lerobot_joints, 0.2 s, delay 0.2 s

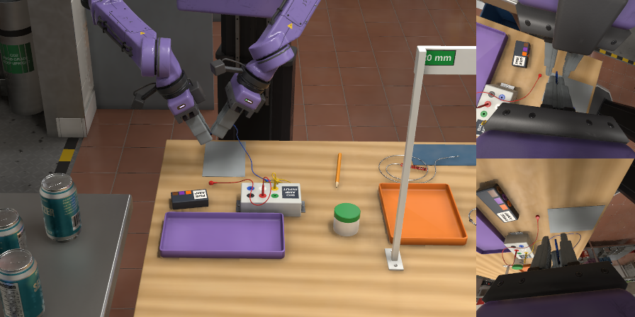R joints 85 12 87 57 86 88 85, 582 24 104, -15 41 -90, -94 -34 0, 22. L joints 128 10 23 93 19 -29 112, 570 56 112, 19 -50 -85, -94 -35 0, 4. Torso joints 790. Camera 2001 423 979, -82 -19 -54, -22 98 0
{"right_j1.pos": 84.8, "right_j2.pos": 11.7, "right_j3.pos": 87.3, "right_j4.pos": 56.8, "right_j5.pos": 86.4, "right_j6.pos": 88.0, "right_j7.pos": 84.6, "right_grip.pos": 23, "left_j1.pos": 128.0, "left_j2.pos": 10.3, "left_j3.pos": 23.0, "left_j4.pos": 92.9, "left_j5.pos": 18.9, "left_j6.pos": -28.8, "left_j7.pos": 111.7, "left_grip.pos": 4, "t1.pos": 789.8}

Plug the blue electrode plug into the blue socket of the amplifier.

{"right_j1.pos": 85.1, "right_j2.pos": 15.4, "right_j3.pos": 86.8, "right_j4.pos": 55.4, "right_j5.pos": 87.2, "right_j6.pos": 90.2, "right_j7.pos": 78.9, "right_grip.pos": 23, "left_j1.pos": 125.7, "left_j2.pos": 2.5, "left_j3.pos": 17.7, "left_j4.pos": 78.4, "left_j5.pos": 18.2, "left_j6.pos": -48.4, "left_j7.pos": 118.8, "left_grip.pos": 0, "t1.pos": 789.7}
